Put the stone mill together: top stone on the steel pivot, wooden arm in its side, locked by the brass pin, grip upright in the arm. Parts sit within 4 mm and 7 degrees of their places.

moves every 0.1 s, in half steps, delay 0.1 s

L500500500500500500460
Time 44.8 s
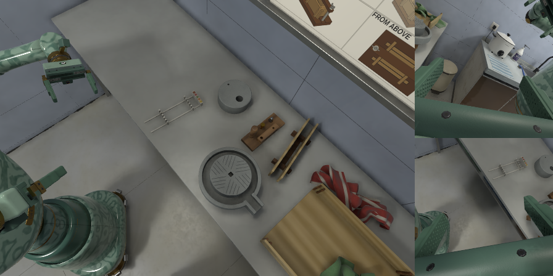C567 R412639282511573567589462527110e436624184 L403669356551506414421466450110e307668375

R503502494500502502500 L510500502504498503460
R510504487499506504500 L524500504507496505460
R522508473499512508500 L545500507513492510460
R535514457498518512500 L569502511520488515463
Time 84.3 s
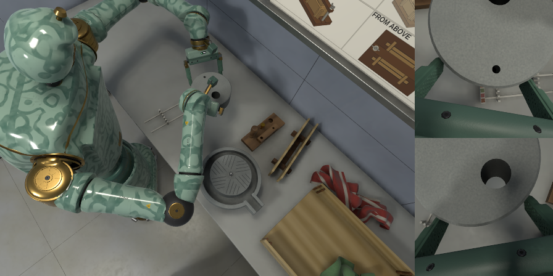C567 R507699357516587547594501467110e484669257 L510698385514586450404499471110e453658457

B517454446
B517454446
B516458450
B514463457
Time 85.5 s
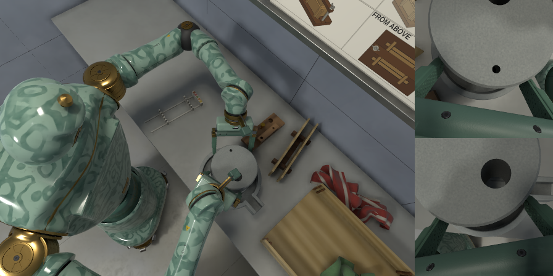C567 R519699294527587542583501444110e473669207 L528698320501586448400499496110e489658409

hold
R503488523 L481494477
R503496523 L479502477
R500504524 L479510479
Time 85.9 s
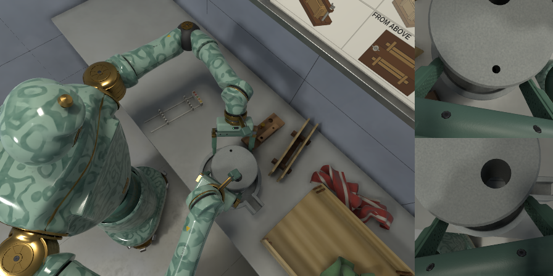C567 R519700294527587542583501444110e473670207 L528699320502586449400499496110e489658410

R500508526507494491500 L479516479490512497500
R502508527 L479516479
R502504525 L479512477
R503502523 L480510475
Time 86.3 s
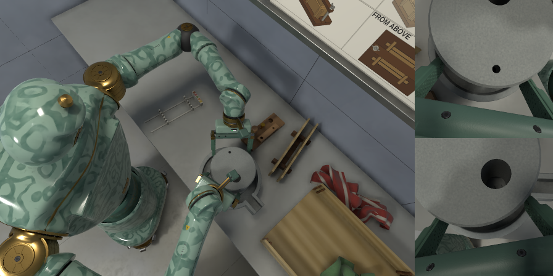C567 R519705295528587541583500444110e473673208 L528704321503585448400501496110e488661411

R503502523 L480510475
R502502525 L482510475
R502500525 L482508475
R504496525 L482504473
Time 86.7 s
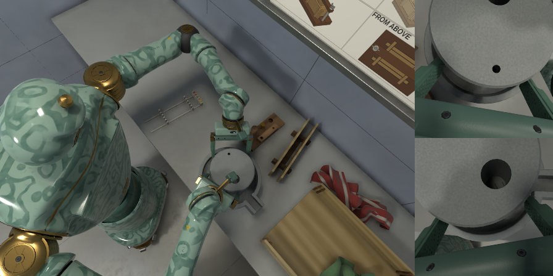C567 R518709294528587541583500444110e472676208 L528709321503585448400501496110e488663411

R504492525 L482498473
L480496475
hold
hold
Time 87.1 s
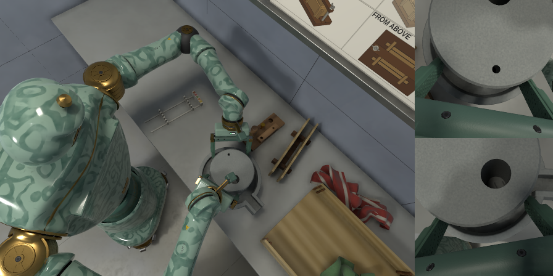C567 R519710294529586541583499444110e472676207 L528709321503585448400501496110e487663411

R503490521509494493510 L481496477492512501510
R502490516 L483496479
R498486510 L486492488
R495478503 L487484494
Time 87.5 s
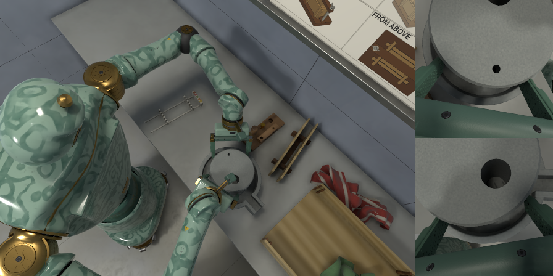C567 R518710294529586543583499444110e471677207 L528709321503584447400501496110e487663411

R492454499 L490462500
R491430495 L491436507
R489418494 L493418505
R494418497 L496416501500504498500
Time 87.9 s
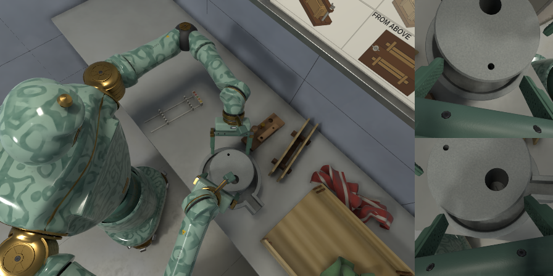C567 R517698293530584545584499446110e472671205 L526698322500583445400501500110e486659412

R500436500 L498434498
R502456502 L500456498
R500476502 L500476500
L498490500
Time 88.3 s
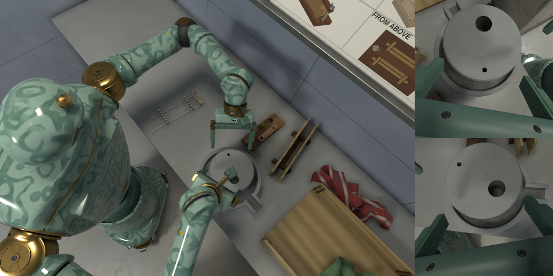C567 R517688293530584545584499446110e473665205 L527688322500584445400501501110e487655411

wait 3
R498498500
hold
R498498498 L498498498
hold
hold
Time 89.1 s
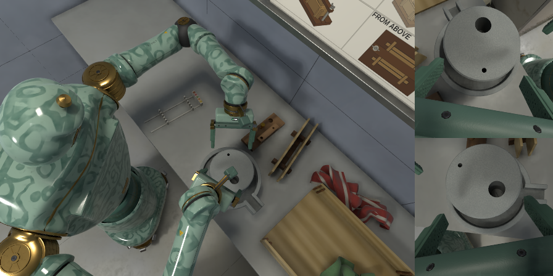C567 R517688293530584545584499446110e473665205 L526688321500584445400501501110e487655411

R498498500
hold
R496498489 L500500502500498502460
R492500472498500502500 L504500503502494502460
R486502447495498503500 L509500505501486504460
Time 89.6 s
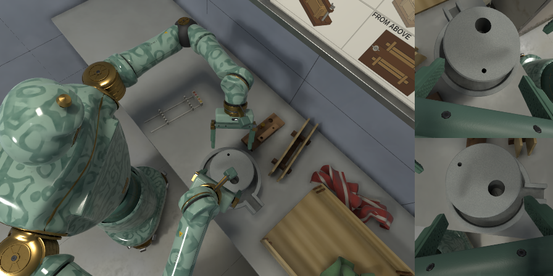C567 R517688292530584545584499446110e472664203 L527688322500583445400500500077e488655411

R480502420493494505500 L515502510503476507468
R477502401493494505500 L520506515505470509500
R474502393493494507500 L524506516505466509500
R474502393491494507500e443496437 L524506516505464509500
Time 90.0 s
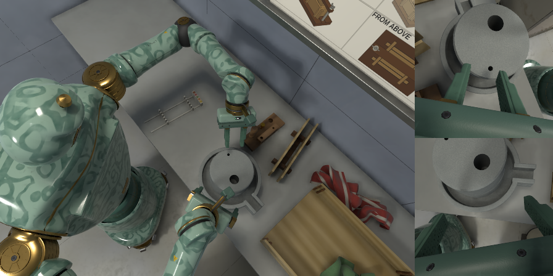C567 R513689274526587542586499449110e462663189 L530689324505585448402495482038e487655411

R474502395491494507500 L526506518506464511500
R477504412493494507500 L524506518506464511500e503492496
R484502433495496505500 L524508518507464509500e500490498
R490500462495498503500 L523508520505464509500e503492496
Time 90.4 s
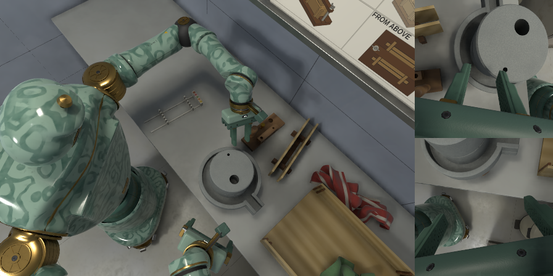C567 R508690253520590539588500453110e451662179 L536691328512588453411488456038e487654411

R494500485 L525508520505464509500
L526512518504464511500
L524512518506464511500
L521514519506464511500
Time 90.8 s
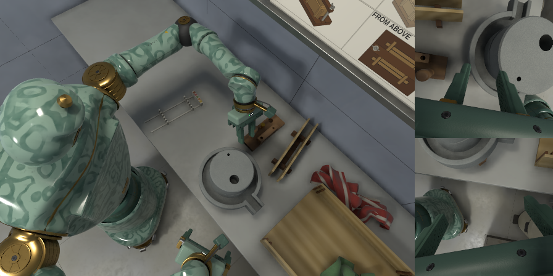C567 R507690250519591537589501454110e450661178 L542693332516590460428483433038e489654410

R500498500 L524516518507464509500
L524520518507464509500
L523520520505464509500
L521520519504464511500
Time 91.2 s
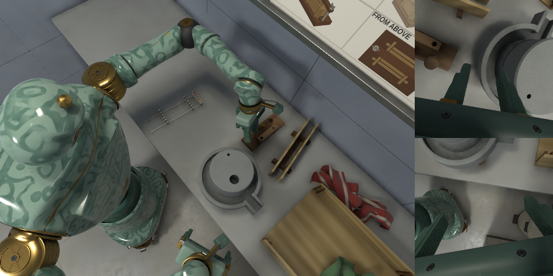C567 R507690250519591537589501454110e450661178 L547697336518593469450482415038e490654408

L521522519504464511500
L522522517507466509500
L522522517507466509500
L522520517506464511500
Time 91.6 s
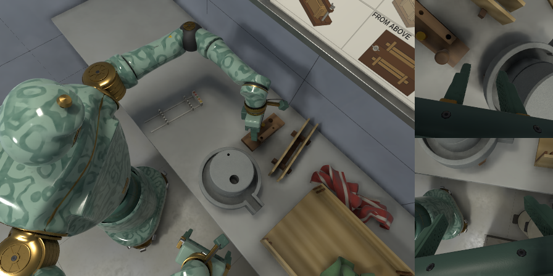C567 R507690250519591537589500454110e450661178 L552702340518596477476482405038e493655404

L521522519504464511500
L519522519505464509500
L519520519507464509500
L520520517506464511500
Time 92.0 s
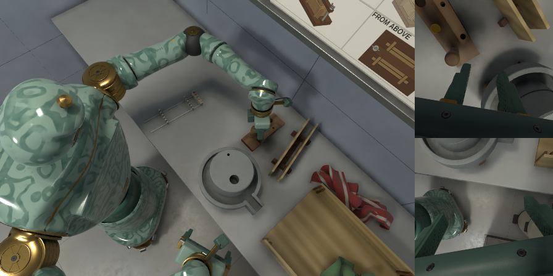C567 R507690250519591537589500454110e450661178 L557707344515598485504485401038e495656400

L522520517504464511500
L520522517505464509500
L520522517507464509500
L520520517506464511500
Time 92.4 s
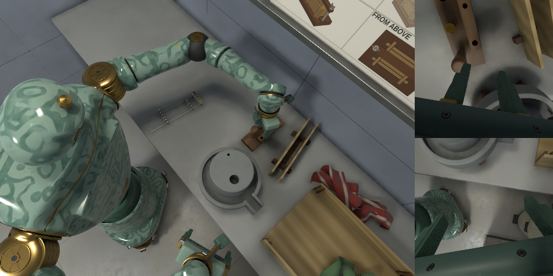C567 R507690250519591537589500454110e450661178 L561712348510599492532490406038e498657395

L520522517506464511500
L518524517505466509500
L518526515505470509500
L514524512505474507500
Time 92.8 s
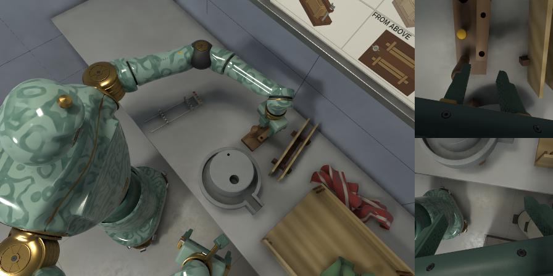C567 R507690250519591537589500454110e450661178 L566717352503600498556496417038e501659387

L509518507503482505500
L503508505502492502500
hold
hold
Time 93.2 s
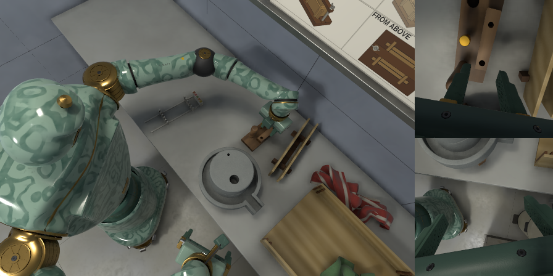C567 R507690250519591537589500454110e450661178 L568721354499600500565500424038e502660384

hold
L500508500500498500500
L500518502
L500532502
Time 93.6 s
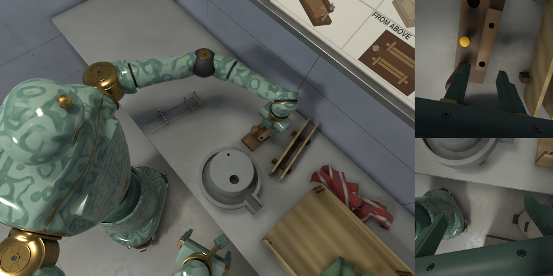C567 R507690250519591537589501454110e450661178 L568723354499600500565500424038e502662384

L500544502500500498500
L500552500
L498552500
L498544500
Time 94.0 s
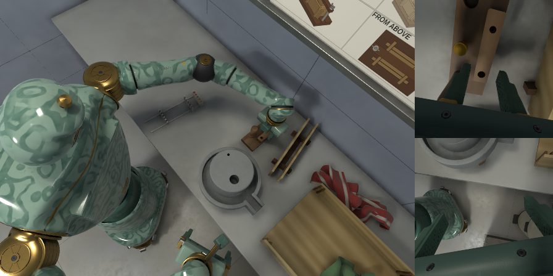C567 R507690250519591537589501454110e450661178 L568734354500600500565500424038e502667383

L500536500
L500524500
L498512500
L498504502
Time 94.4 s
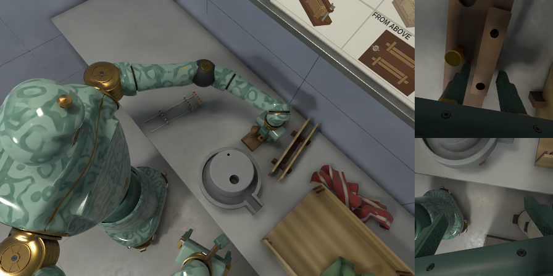C567 R507690250519591537589500454110e450661178 L568739354500600500565500424038e502670381

hold
hold
hold
L500498500500500500462
hold
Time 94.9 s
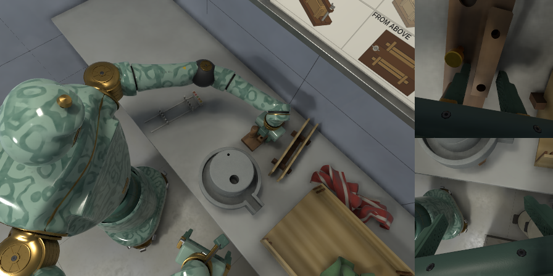C567 R507690250519591537589501454110e450661178 L568740354500600500565500424030e502671381

hold
hold
L498496500
L498492500
L500480500
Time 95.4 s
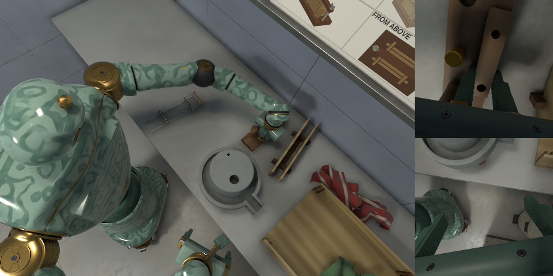C567 R507690250519591537589501454110e450661178 L568739354500600500565500424023e502670381

L500464500
L498448500
L498432500
L498426502500502500500
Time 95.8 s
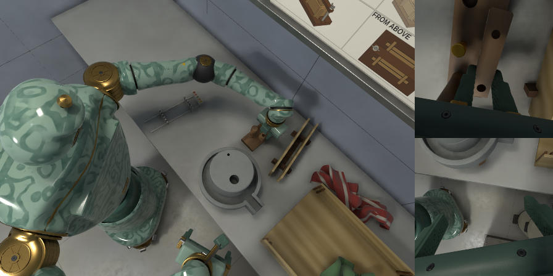C567 R507690250519591537589501454110e450661178 L568728354500600500565500424023e502665384

L494430501500506500500
L490442500498512498500
L486458502498516498500
L482472501498522498500
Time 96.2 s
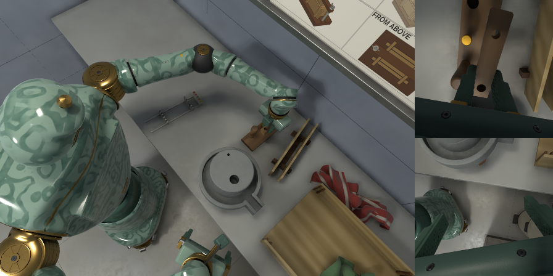C567 R507690250519591537589501454110e450661178 L566716354502600499559498419023e501658388

L478480501499528496500
L474484500499532494500
L472486500497534493500
L472488500497536495500
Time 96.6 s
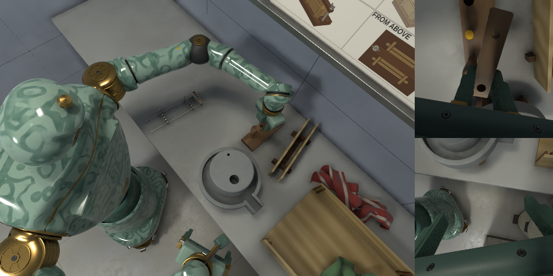C567 R507690250519591537589501454110e450661178 L561713354506600498539495408023e498656396

L470492499497536495500
L470492499497538493500
L470492499497538493500
L468492499497538493500
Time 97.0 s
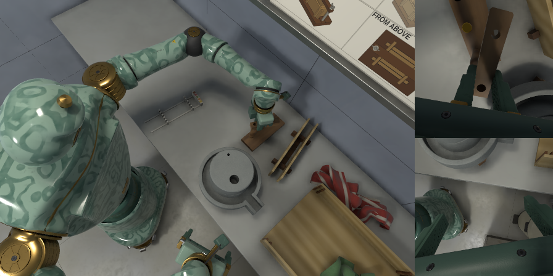C567 R507690250519591537589501454110e450661178 L554711354509599494511493401023e493655403

L468494499497536493500
L468494499497536495500
L470496499497538495500
L470498499499538494500
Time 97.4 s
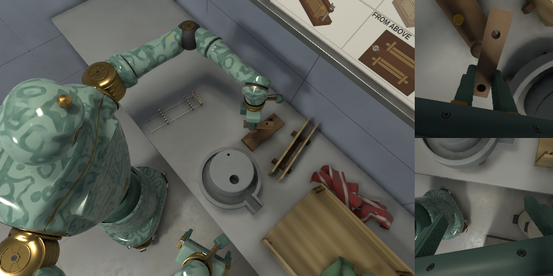C567 R507690250519591537589501454110e450661178 L548710353511599489482491402023e489655409

L468500499499538494500
L468498499497538493500
L468498499497538493500
L467500501497538495500
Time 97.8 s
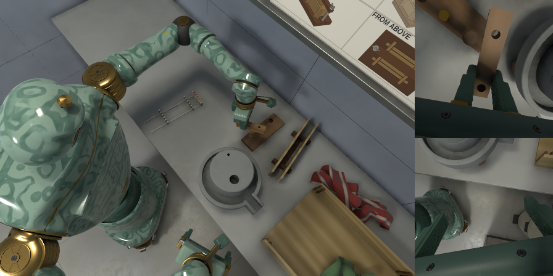C567 R507690250519591537589501454110e450661178 L541710353513598484455491411023e484656414

L468500499497538495500
L468500499497538493500
L468500499497536493500
L468498499497536493500
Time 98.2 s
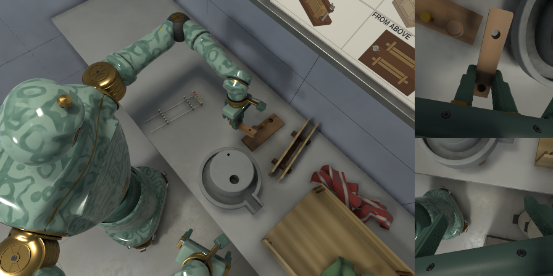C567 R507690250519591537589501454110e450661178 L534711353512597479431493428023e480656419

L466498499497538495500
L468500499499538496500
L468500499499536494500
L466500499497536493500
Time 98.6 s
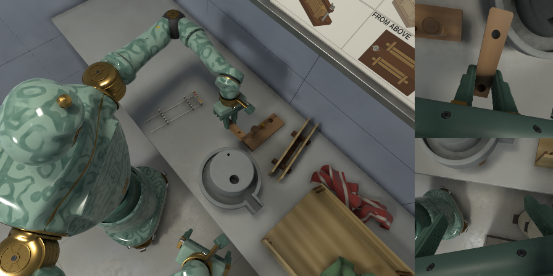C567 R507690250519591537589501454110e450661178 L527711352510596474414496450023e476657422

L466500499497538493500
L470500497497536495500
L475502492499530496500
L482506485498522498500
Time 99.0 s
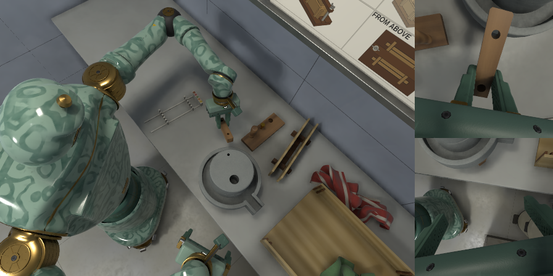C567 R507690250519591537589501454110e450661178 L521711351507595470403499474023e472657425

L491508476498514498500e511496492
L498506475
L501504482500502500500
L500504490
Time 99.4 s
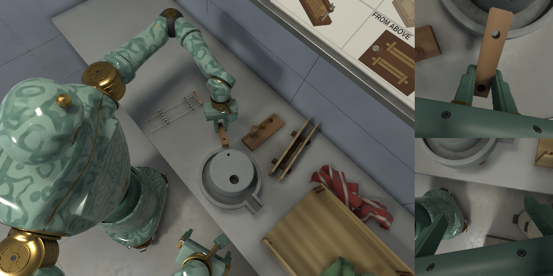C567 R507690250519591537589501454110e450661178 L520713347506595469402500481023e475657423

L501500496
hold
hold
hold
L501500494504500501500
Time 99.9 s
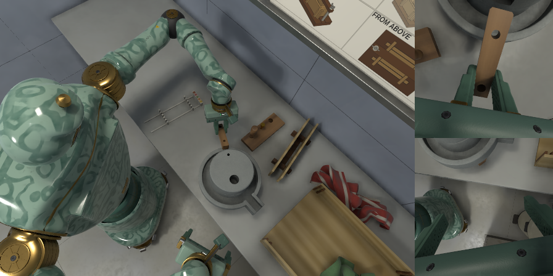C567 R507690250519591537589500454110e450661178 L520713346506595469402500481023e476657422

L500500488506500499500
L500500484506500499500
L502502486504500501500
L502504490504502501500
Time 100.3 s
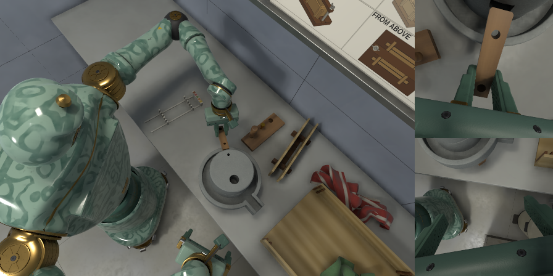C567 R507690250519591537589500454110e450661178 L520714343505596473402500481023e479657419

L501504494508500501500
L500494498518500503500
L498484500527500506500
L498480498531500507500
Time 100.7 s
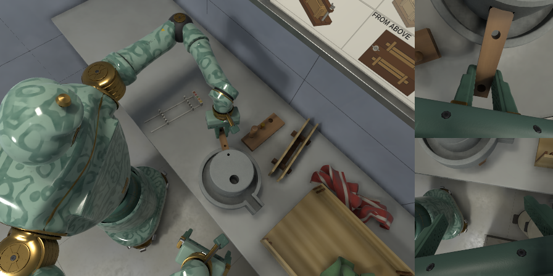C567 R507690250519591537589500454110e450661178 L521712343503599485402500481023e485654414

L499480496530500505500
L501484494522500503500
L501490492
L499496494
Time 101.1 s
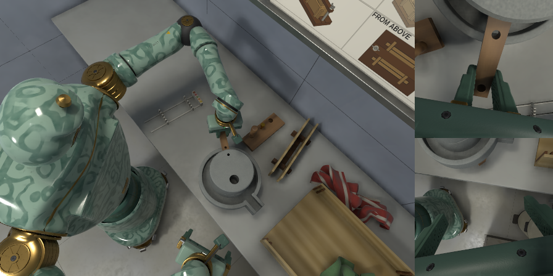C567 R507690250519591537589501454110e450661178 L521709341500600500402500481023e491650407

hold
hold
hold
L501498496502500500500
L502496490
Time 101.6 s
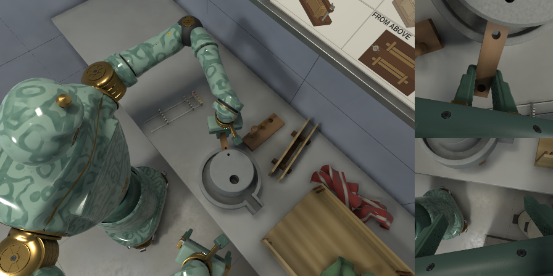C567 R507690250519591537589500454110e450661178 L521709341500600501402500481023e491649406

L503496478502500500500
L505498470
L505498468
L504498472
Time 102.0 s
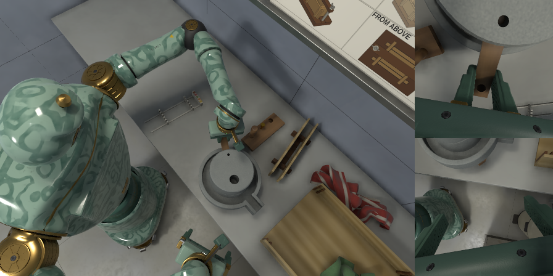C567 R507690250519591537589500454110e450661178 L522709335499600502402500481023e494649401

L501498482
L500498490
hold
L501498496
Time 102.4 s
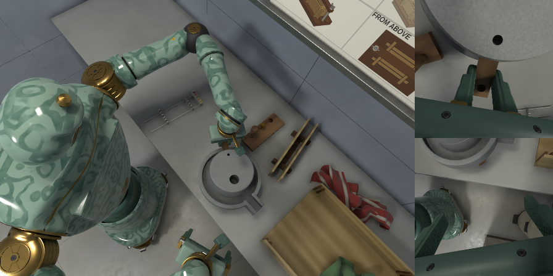C567 R507690250519591537589500454110e450661178 L522709333499600502402500481023e496649398

hold
hold
L498498500
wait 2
L500498498
L498498500
hold
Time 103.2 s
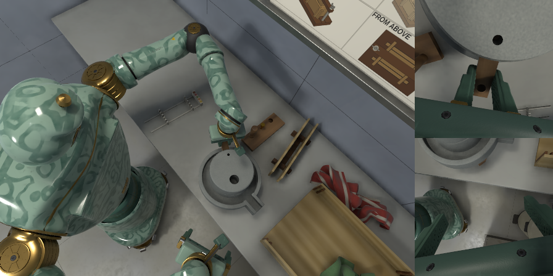C567 R507690250519591537589501454110e450661178 L522709333500600502402500481023e496649399

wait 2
L498498500500500500513
L501498496
L501498494
hold
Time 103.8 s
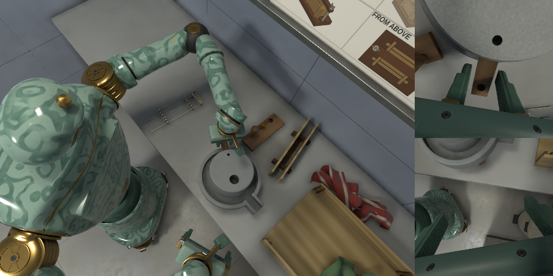C567 R507690250519591537589500454110e450661178 L523709333500600502402500480036e496649398

L500498500
L500494502
L498488502
L500474500
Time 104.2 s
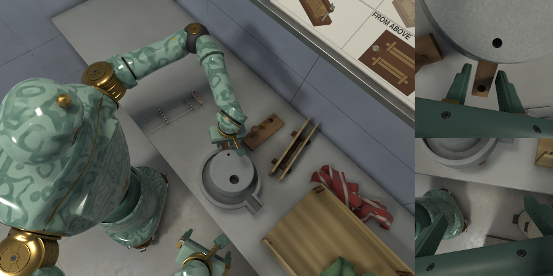C567 R507690250519591537589501454110e450661178 L523708333500600502402500481036e496648398

L504462503500498500500
L510460512496494499500
L521468521494486497500
L537486534491478495500
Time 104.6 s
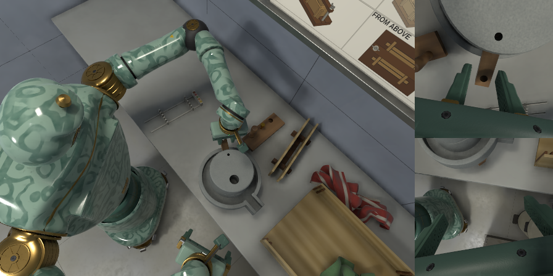C567 R507690250519591537589501454110e450661178 L524701334500600500403500477036e494645400

L548502542489472492500
L553514549487468490500
L555518549485468490500
L557518549485468490500
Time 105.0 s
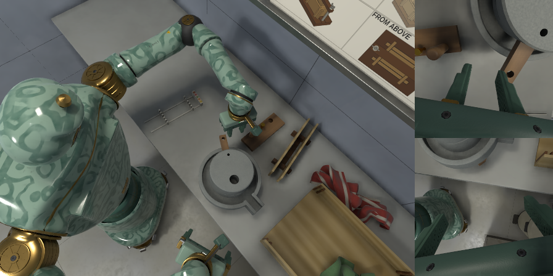C567 R507690250519591537589501454110e450661178 L535702343507599492410503457036e489650408

L559518551485466490500
L559518551485466490500
L557518551487466490500
L557516551487466490500
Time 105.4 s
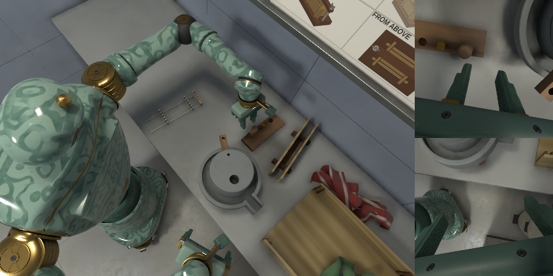C567 R507690250519591537589500454110e450661178 L548706355517597484424503436036e486655413

L556518547487470490500
L555528539487474490500
L551538526491478493500
L543546511495486495500
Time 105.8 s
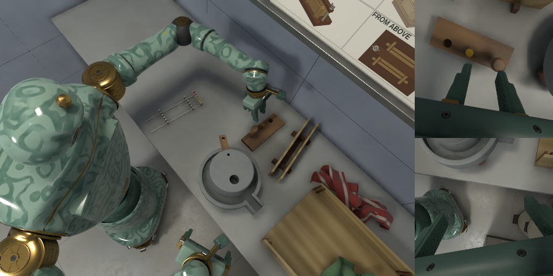C567 R507690250519591537589500454110e450661178 L560712364527594480440500420036e485659414

L533548497496494497500
L522538491498498498500
L513524492
L505510495
